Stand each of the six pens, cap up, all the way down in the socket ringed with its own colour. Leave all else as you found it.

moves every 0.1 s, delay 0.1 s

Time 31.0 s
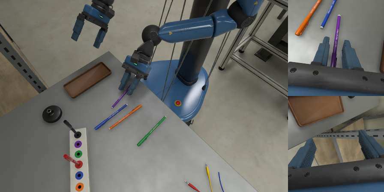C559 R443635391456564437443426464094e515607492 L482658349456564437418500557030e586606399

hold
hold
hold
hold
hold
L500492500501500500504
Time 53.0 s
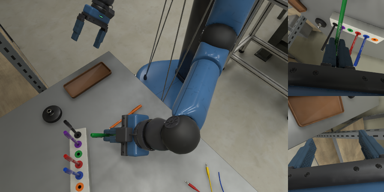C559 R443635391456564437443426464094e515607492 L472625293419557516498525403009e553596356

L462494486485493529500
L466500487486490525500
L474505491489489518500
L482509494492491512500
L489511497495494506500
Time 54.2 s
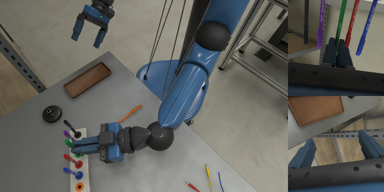C559 R443635391456564437443426464094e515607492 L454628287402518491509500400009e550596359

L499500501
L497501501
L495501502
L494500502
L495501502
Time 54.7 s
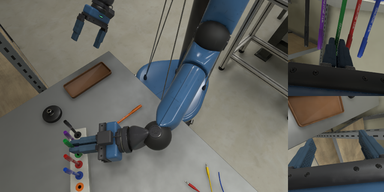C559 R443636391456564437443426464094e515607492 L452628288402519491509500400009e549596359

L496501501
L496501501
L495501501
L496502501
L498503501
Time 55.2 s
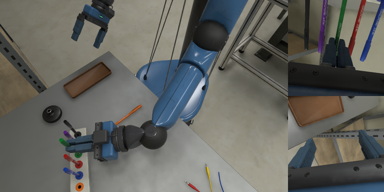C559 R443635391456564437443426464094e515607492 L449629288402518491509500400009e548595358

L500504501
L500505500
L500504500
L500504500
L500505500
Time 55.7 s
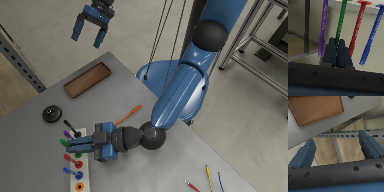C559 R443635391456564437443426464094e515607492 L449632288402519491509500400009e547595357

L500505500
L500505501
L500505500
L500505500
L501504500
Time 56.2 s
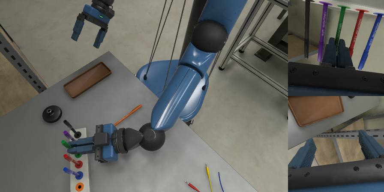C559 R443635391456564437443426464094e515607492 L449634288402519491509500400009e546594356

L501504500
L500505500
L500505500
L500505500
L500503500
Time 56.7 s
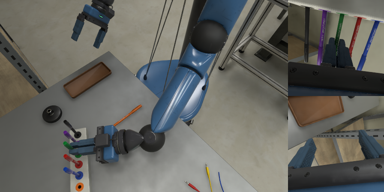C559 R443636391456564437443426464094e515607492 L449637288402518491509500400009e545593355

hold
hold
L500501501500500500512
hold
hold
hold
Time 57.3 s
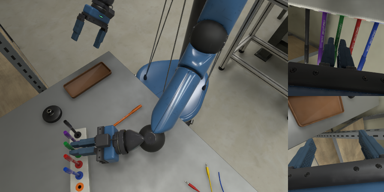C559 R443635391456564437443426464094e515607492 L449638288402518491509500400019e545593355

hold
hold
hold
hold
hold
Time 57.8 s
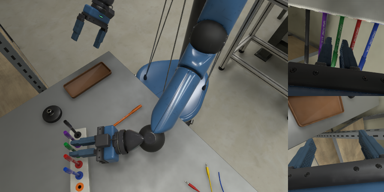C559 R443635391456564437443426464094e515607492 L449638288402518491509500400021e545593355

L506498500
L513497502501500499500
L521497507503501495500
L527496511505502492500
L529497517507502488500
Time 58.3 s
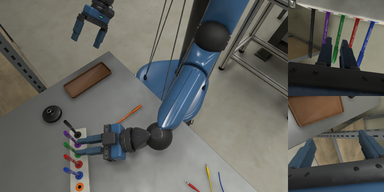C559 R443636391456564437443426464094e515607492 L458636291404525493508504400021e552598361

L528500523509500485509
L529502529509497482500
L530504533507494481500
L531507538505489481500
L532509541503484482500
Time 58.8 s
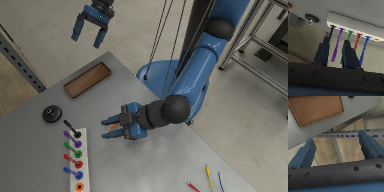C559 R443636391456564437443426464094e515607492 L474638307418557490521513403030e563606382

L530510541500481486500
L527511538497479490500
L521512530495479494500
L515513521494482498500
L508515512495487501500
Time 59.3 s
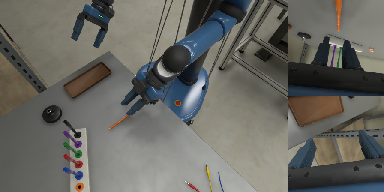C559 R443635391456564437443426464094e515607492 L488644325439567459557502418030e581607405

L502515505496491502500
L499513501497495501500
L498509500
L499505500
hold
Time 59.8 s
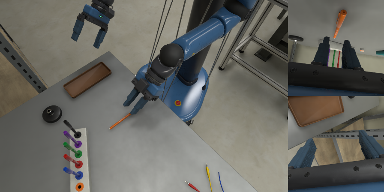C559 R443636391456564437443426464094e515607492 L488650326441564451564500423030e584606406

L500500500
hold
L500501500
L498506498
L496511497500499501500
L496513497
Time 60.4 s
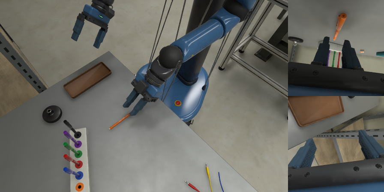C559 R443635391456564437443426464094e515607492 L487653326441564450565500424030e583606405

L497514497
L497510498
L498506499
L499503499
hold
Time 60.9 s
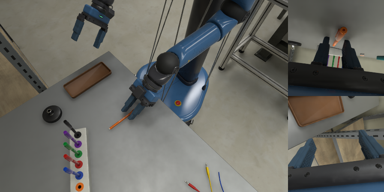C559 R443636391456564437443426464094e515607492 L486658325441564450565500424030e581607404

hold
L500500500501500500470
hold
hold
hold
hold
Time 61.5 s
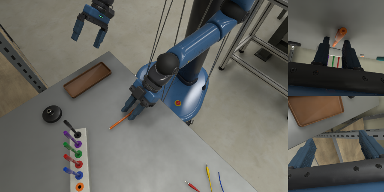C559 R443636391456564437443426464094e515607492 L486658324441564451565501424022e581607404

hold
hold
hold
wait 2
L500492500500500500504
L500484498503498501500
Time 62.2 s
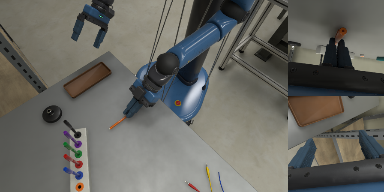C559 R443636391456564437443426464094e515607492 L486657325441564451565501424007e581607404

L498479492510491506500
L495477485517484510500
L493478479521480512500
L491480475522478513500
L491483473523478513500
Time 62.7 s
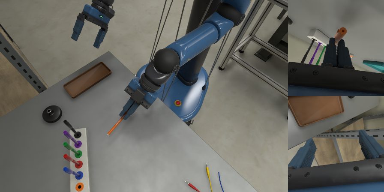C559 R443635391456564437443426464094e515607492 L483645316443569455580535452007e574607398

L490484472523477513500
L489484471523477513500
L489484471523477513500
L489484470523477512500
L488484471523477512500
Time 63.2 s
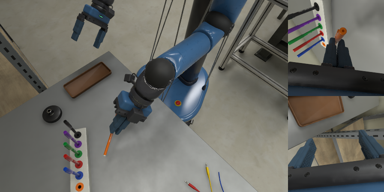C559 R443635391456564437443426464094e515607492 L478637301444573461578562505007e563606386

L487485470523476512500
L487486471523476511500
L487486471523477511500
L487487472523476511500
L487489473524476511500
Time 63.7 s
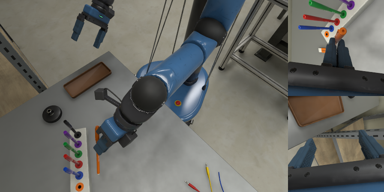C559 R443636391456564437443426464094e515607492 L469629283443577470543559568007e549598365

L486491474524476511500
L486493475523476510500
L486495477523477509500
L486497479523477509500
L487500482521479508500
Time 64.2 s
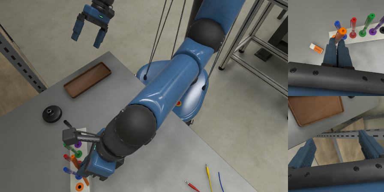C559 R443636391456564437443426464094e515607492 L461626270441578479496524597007e540587349

L489504487518482506500
L491506491514486505500
L493507495508492503500
L495507498504496501500
hold
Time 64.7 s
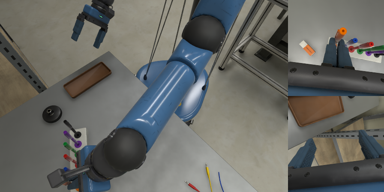C559 R443636391456564437443426464094e515607492 L457629265439577483473500596007e536579342

L500501500
hold
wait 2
L499501500
L499503500
L499504500
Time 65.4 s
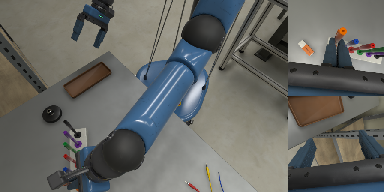C559 R443636391456564437443426464094e515607492 L456630265439577483473500596007e536579342

L500505500
L500504500
L500504500
L500505500
L501505501
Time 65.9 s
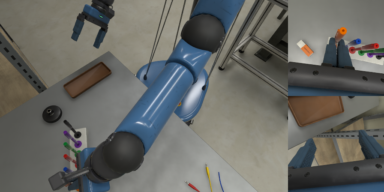C559 R443635391456564437443426464094e515607492 L456633265439577483473500596007e536579341

L501504500
L500504500
L500504500
L500505501
L500505500
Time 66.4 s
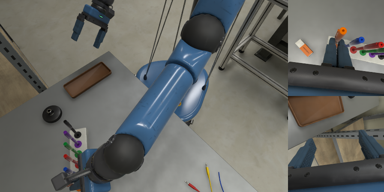C559 R443635391456564437443426464094e515607492 L456635265439577483473500596007e535578341

L500504500
L500504500
L500505500
L500505501
L500504500
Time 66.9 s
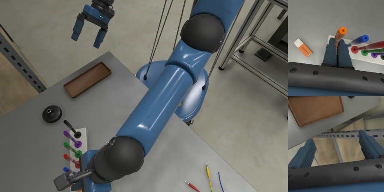C559 R443636391456564437443426464094e515607492 L456638265439577483473500596007e535578340

L500502500
L501501500500500500500
hold
hold
L500501500500500500514
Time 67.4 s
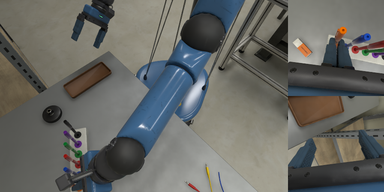C559 R443635391456564437443426464094e515607492 L456639265438577483473500596007e535578340

hold
hold
hold
L500499500
hold
hold
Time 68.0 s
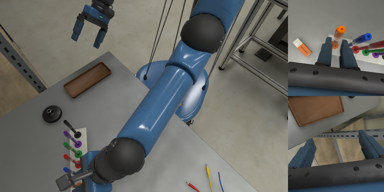C559 R443636391456564437443426464094e515607492 L456639265438577483473500596021e535578340

hold
hold
hold
L505498501
L511495503
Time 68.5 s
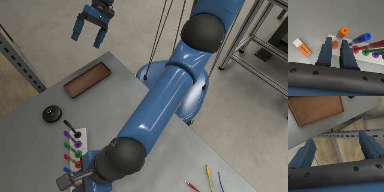C559 R443636391456564437443426464094e515607492 L457639265438577483473500596021e536579341

L520491506
L527487508500500500540
L531486509500500500540
L532486509500500500540
L527488508500500500540
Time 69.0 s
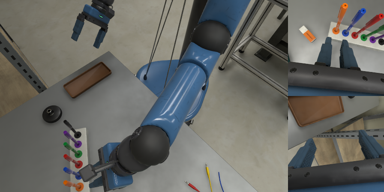C559 R443635391456564437443426464094e515607492 L470633269439577482473500596029e544588348

L520491506500500500540
L513494504501501500540
L507497502501501500533
L503499501500500500500
L501500500
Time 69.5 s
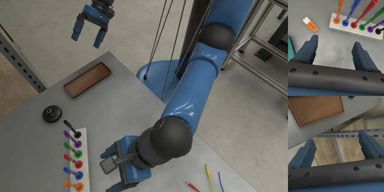C559 R443636391456564437443426464094e515607492 L478629271438577483473500596082e550593352

hold
hold
hold
hold
hold
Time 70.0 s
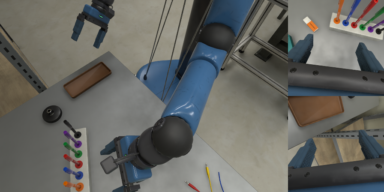C559 R443635391456564437443426464094e515607492 L478630271438577483473500596094e550593352

hold
hold
hold
hold
hold
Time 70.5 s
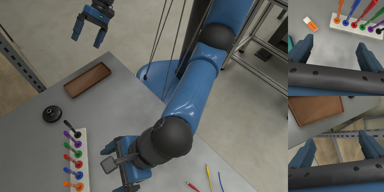C559 R443636391456564437443426464094e515607492 L478630271438577483473500596094e550593352

done
